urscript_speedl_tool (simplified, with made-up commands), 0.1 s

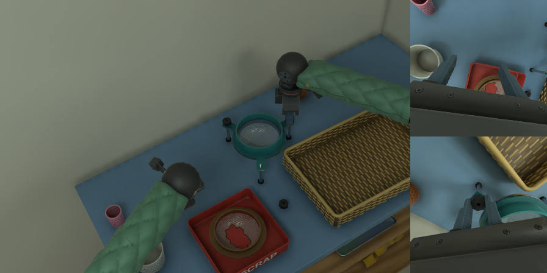R 151 1188 1037, 0 100 0, -10 0 -99, 24. L -169 1119 722, -14 91 39, 85 -9 51, 80. Camera 1288, -7 77 64, 100 9 0

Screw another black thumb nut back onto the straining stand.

right: speedl(in_tool([0.000, 0.000, 0.000, 0.00, 0.00, 0.00]), a=5)
right: rq_move(172)
left: speedl(in_tool([0.001, -0.005, 0.002, 0.00, 0.00, 0.00]), a=5)
left: rq_move(71)
